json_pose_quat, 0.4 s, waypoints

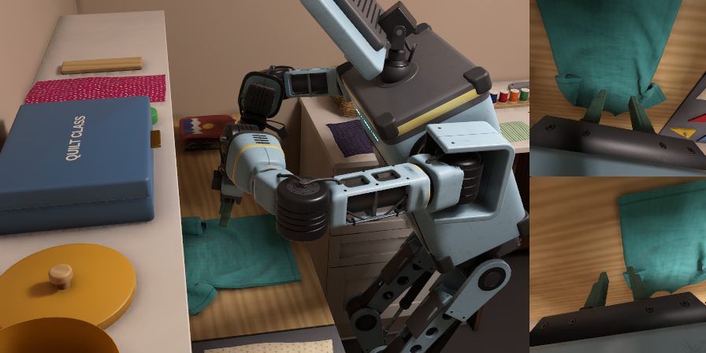R 440 -188 144, 26 1 -97, -10 99 -2, 34. L 505 22 146, 22 -2 -98, 10 99 0, 40. Base. Camera 601 1244 990, -13 -85 -52, -99 16 -1
{"right": {"position": [0.440, -0.188, 0.144], "rotation": [0.132, -0.052, 0.990, -0.002], "gripper": 0.034}, "left": {"position": [0.505, 0.022, 0.146], "rotation": [0.109, 0.050, 0.993, -0.006], "gripper": 0.040}, "base": [0.000, 0.000, 0.000]}

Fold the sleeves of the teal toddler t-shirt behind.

{"right": {"position": [0.355, -0.164, 0.076], "rotation": [0.112, -0.003, 0.994, 0.006]}, "left": {"position": [0.576, -0.106, 0.084], "rotation": [0.128, 0.125, 0.984, -0.018]}}
